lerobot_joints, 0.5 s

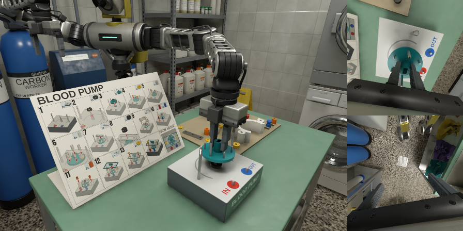R joints 122 52 -90 128 -59 98 -102, 295 -172 314, 0 0 -100, 0 100 0, 110. L joints 94 55 -106 41 102 -83 -42, 507 551 139, 0 0 -100, 45 89 0, 23. Torso joints 476. Base. Camera 1026 580 440, -88 -26 -40, -29 96 1
{"right_j1.pos": 121.7, "right_j2.pos": 52.3, "right_j3.pos": -89.7, "right_j4.pos": 127.9, "right_j5.pos": -59.0, "right_j6.pos": 97.7, "right_j7.pos": -102.1, "right_grip.pos": 100, "left_j1.pos": 94.1, "left_j2.pos": 55.3, "left_j3.pos": -106.4, "left_j4.pos": 40.6, "left_j5.pos": 101.8, "left_j6.pos": -83.3, "left_j7.pos": -42.5, "left_grip.pos": 21, "t1.pos": 475.9, "forward.pos": 0.0, "left.pos": 0.0, "turn_left.pos": 0.0}

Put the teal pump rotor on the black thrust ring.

{"right_j1.pos": 121.7, "right_j2.pos": 52.3, "right_j3.pos": -89.6, "right_j4.pos": 128.0, "right_j5.pos": -59.0, "right_j6.pos": 97.7, "right_j7.pos": -102.1, "right_grip.pos": 100, "left_j1.pos": 92.3, "left_j2.pos": 55.0, "left_j3.pos": -105.9, "left_j4.pos": 40.0, "left_j5.pos": 102.0, "left_j6.pos": -81.9, "left_j7.pos": -42.7, "left_grip.pos": 0, "t1.pos": 476.0, "forward.pos": 0.0, "left.pos": 0.0, "turn_left.pos": 0.0}
